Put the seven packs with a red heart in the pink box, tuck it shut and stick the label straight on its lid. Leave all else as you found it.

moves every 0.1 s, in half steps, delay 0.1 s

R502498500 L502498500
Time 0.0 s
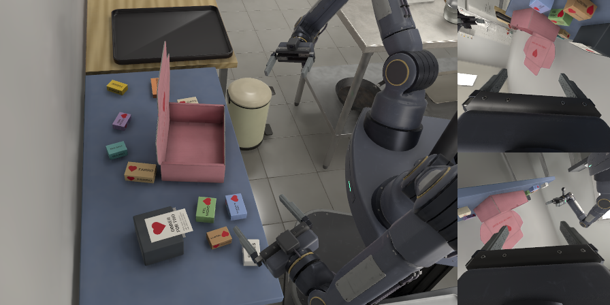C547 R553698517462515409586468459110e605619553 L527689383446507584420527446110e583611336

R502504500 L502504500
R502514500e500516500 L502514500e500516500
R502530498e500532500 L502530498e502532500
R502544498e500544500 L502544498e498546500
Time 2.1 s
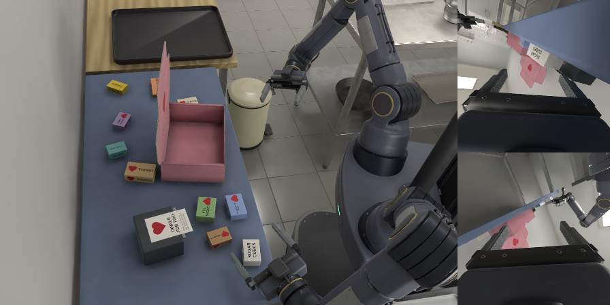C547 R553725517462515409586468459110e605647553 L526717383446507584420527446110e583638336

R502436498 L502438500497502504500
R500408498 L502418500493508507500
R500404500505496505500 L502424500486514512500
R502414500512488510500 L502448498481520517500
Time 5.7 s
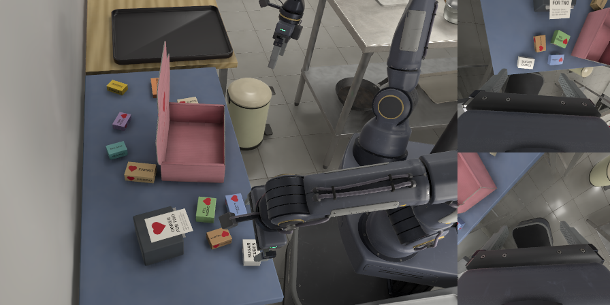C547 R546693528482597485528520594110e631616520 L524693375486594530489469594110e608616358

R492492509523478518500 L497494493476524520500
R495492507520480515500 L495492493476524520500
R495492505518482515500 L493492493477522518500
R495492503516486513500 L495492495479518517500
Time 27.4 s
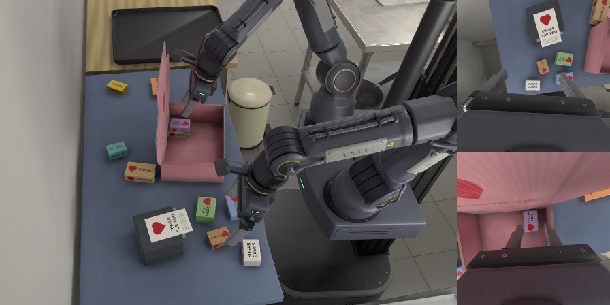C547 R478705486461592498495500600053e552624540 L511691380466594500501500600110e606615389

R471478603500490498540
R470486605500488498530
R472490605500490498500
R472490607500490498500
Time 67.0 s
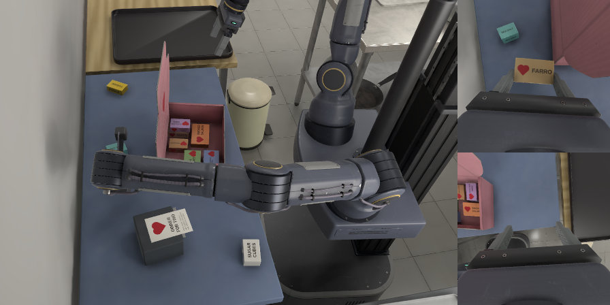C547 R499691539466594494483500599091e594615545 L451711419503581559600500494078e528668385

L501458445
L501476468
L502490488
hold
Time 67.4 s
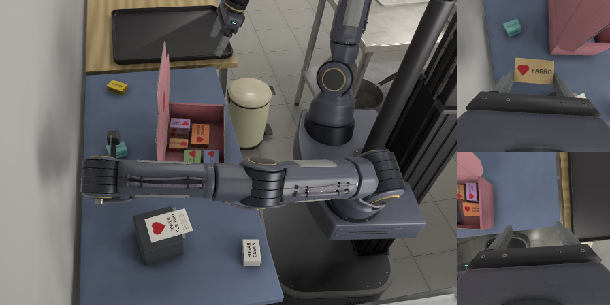C547 R499691539466594494483500599091e594615545 L451705411504581559600500494078e525670389

hold
hold
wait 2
L506500503
hold
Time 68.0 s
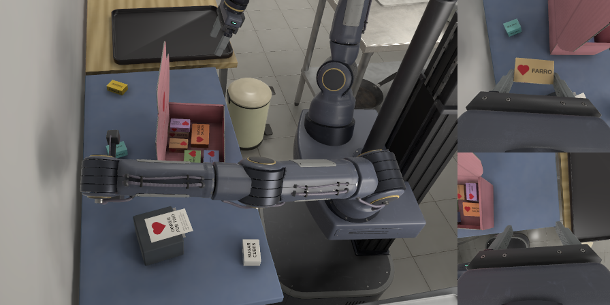C547 R499691539466594494483500599091e594615545 L451705412504581559600500494078e526670389

hold
hold
L514496498500492500500
L529496495498482500500
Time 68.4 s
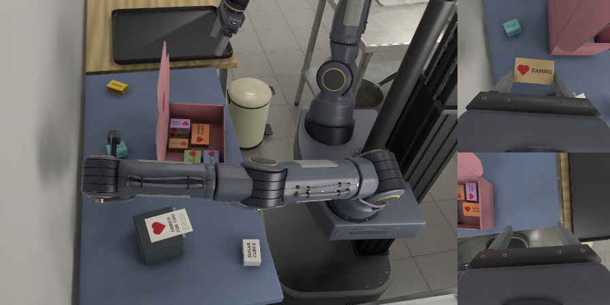C547 R498691539466594494483500599091e594615545 L452705412503581559600500496078e528667385

L546492489496474497500
L554492491497468495500
L559494490496464497500
L561494490496462497500
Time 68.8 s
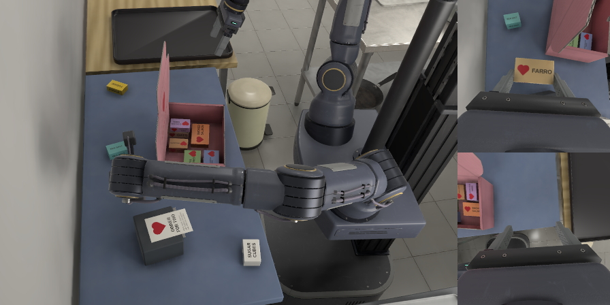C547 R499691539466594494483500599091e594615545 L462704410491583555598498519078e546651370

L560494496497462495500
L557494501497462495500
L551496509497462495500
L546496514497462495500
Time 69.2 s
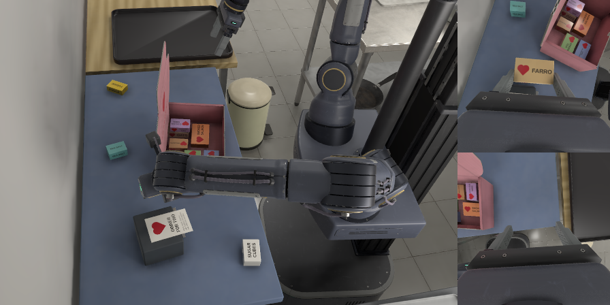C547 R499691539466594494483500599091e594615545 L474704410478585549588496546078e562637368

L539496521497464495500
L536496528495462495500
L530496537495462495500
L525496543497462495500
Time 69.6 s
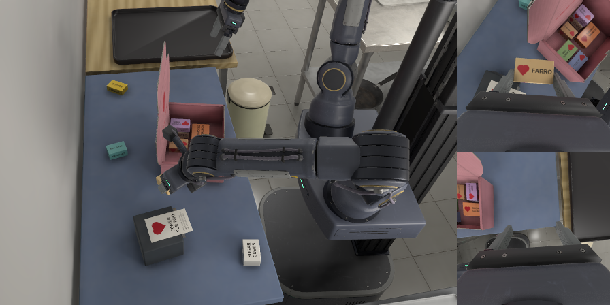C547 R499691539466594494483500599091e594615545 L481703415469587538572495570078e572627375

L520498550497462495500
L515498555495462495500
L512498561495462495500
L510498561497462495500
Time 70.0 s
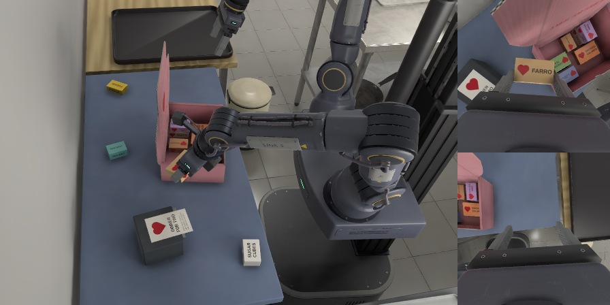C547 R499691539466594494483500599091e594615545 L484703425463589527552496585078e574623381

L510498564496460497500
L512498563496460497500
L511500565497460495500
L512502563497462495500
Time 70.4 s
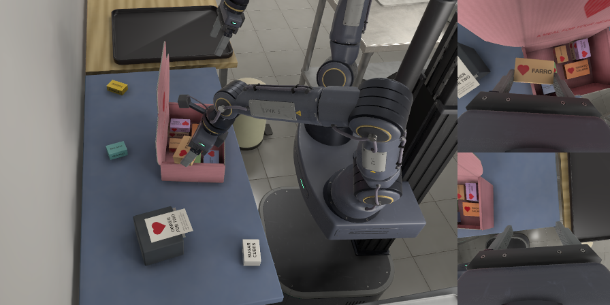C547 R499691539466594494483500599091e594615545 L487703439460591513525498597078e572619392

L512514561497464495500e465502551
L511532557496466497500
L508558538498476498500
L504578513500490500500
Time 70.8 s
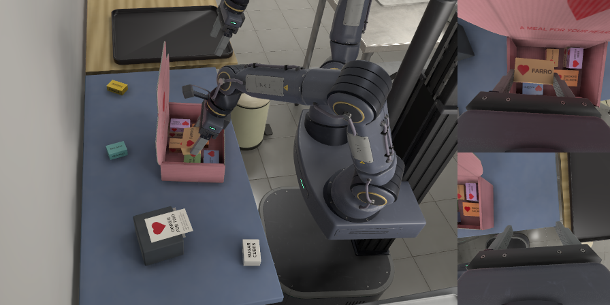C547 R499691539466594494483500599091e594615545 L488709452461592500500500600078e565619403

L502570500
L502548498500500500507
L502522498
hold
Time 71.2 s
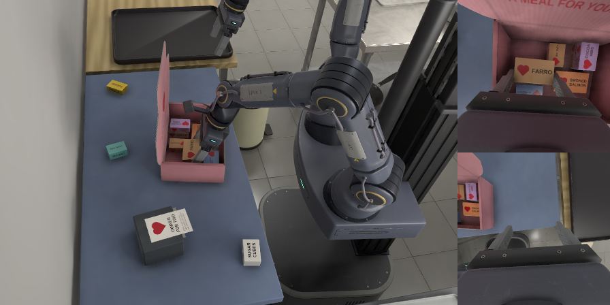C547 R499691539466594494483500599091e594615545 L489722452461592499498501600078e558622409

L502500498
hold
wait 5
L500498498
hold
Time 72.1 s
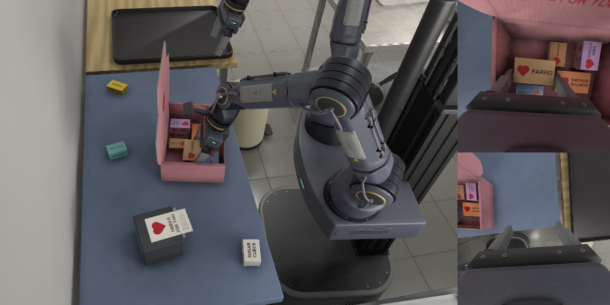C547 R499691539466594494483500599091e594615545 L489722452461592499498501600085e558622409

hold
hold
R495500495500494500460 L500478500
R487500492500484502460 L500454498
R480502487497474504460 L501428492502506500500
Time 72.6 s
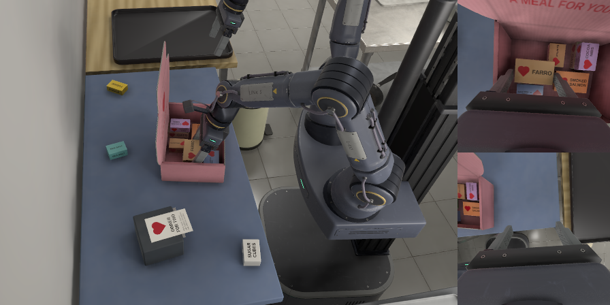C547 R497691538466594492478500598091e593615545 L488718452461592499498500600085e560621408

R476504484495468503500 L503414484502514500460
R472504483495466503460 L503424472502524502460
R472504483495464503467 L504450464502532502460
R470502483495464503500 L503468458502536502500
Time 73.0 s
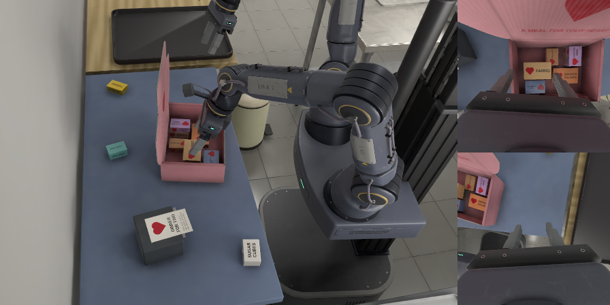C547 R491692535467593481455503589051e586616548 L489703447460592506514499599071e569619398

R470502483497464504500 L503476458504536503460
R471504481497464506500 L503482458504536503500
R473504481495464505500 L501484460502538502500
R472504483495464503500 L497486459501538504500
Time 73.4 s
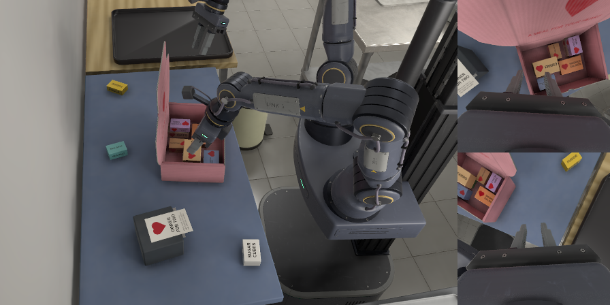C547 R485693532471591470432503574030e577619552 L489699438462591519540498592045e575619389

R472504483495464503500 L492488460503538505500
R472504483495464503500 L490490462504536503500
R474502484495464503500e454528523 L488490463502536502500
R474502484495464503500 L484492463502538502500
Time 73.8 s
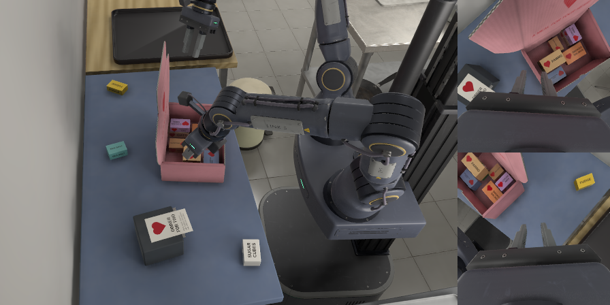C547 R479694528478589461417504555030e569623555 L487697431466589529561497579031e576621385

R474504486495464505500 L482494464502538502500
R474504484497464506500 L480498464502536502500
R474504484497464504500 L477498466501536504500
R474504484495464503500 L475500465503538505500
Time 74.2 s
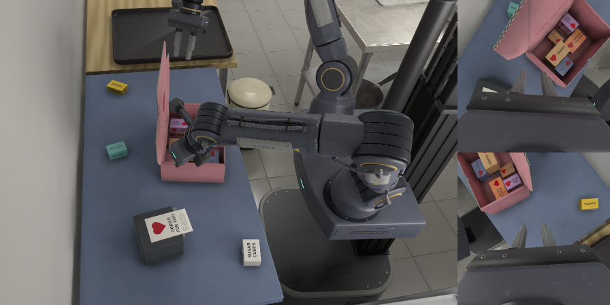C547 R472695525489588453404502527030e556631559 L481696422475588540582498557031e570627377

R474504484495464503500 L473500467504538503500
R476502474495466503500 L473500465502536502500
R478502464497468504500 L471500465502536502500
R487502459497478504500 L471500465502536502500
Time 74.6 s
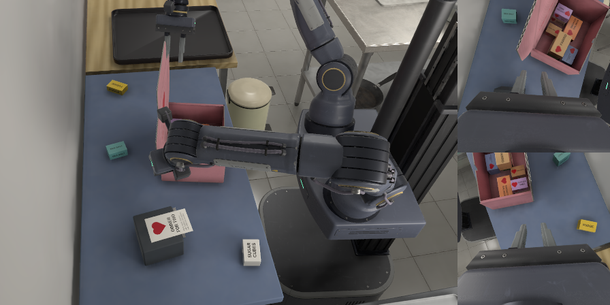C547 R467696521498586449400501505030e547637559 L476696416484587547593498536031e563633374

R497500459 L473500467502536502500
R500498474500498500500 L474500475501536504500
R502498490 L476500488503534505500
L484500512502522502500
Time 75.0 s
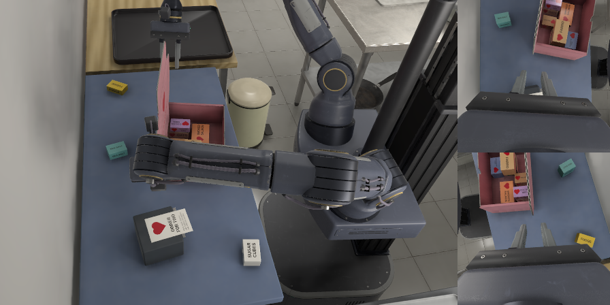C547 R466696514501586449400500497030e543640557 L470696410495586551600500509031e552642372

L493500531500508500500
L499498528500502500500
hold
hold
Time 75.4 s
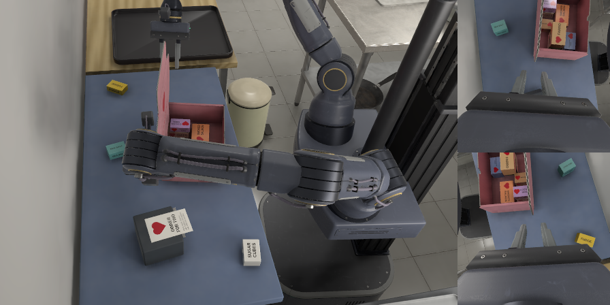C547 R466696514501586448400500498030e542640556 L468696414499586552600500502031e547646375

hold
R503498480 L501498520
R504498462 L501498541e490502509
R504498454 L502498549
R503498456 L501498545
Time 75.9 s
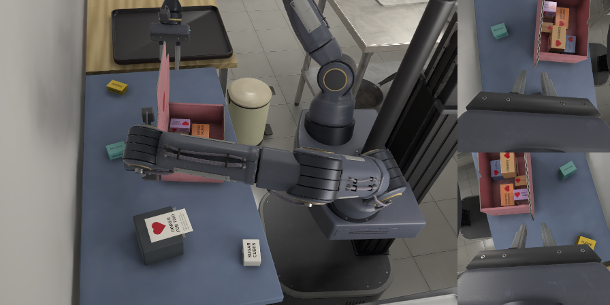C547 R466696510501586448400500498030e542639555 L468696418499586552600500502031e546646375

R504498474 L502498527
hold
R502498500 L502498500
R502498500500500500470 L502498500500500500469
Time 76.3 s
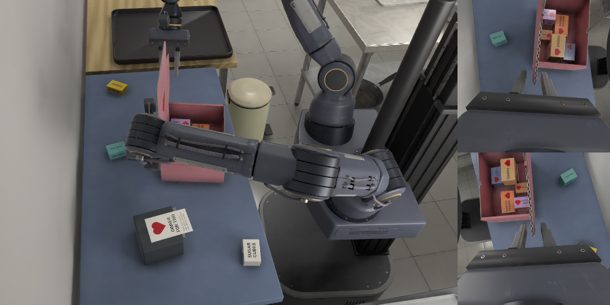C547 R466696504501586449400500498030e541639553 L468696424499586552600500502031e545645377

hold
hold
hold
hold
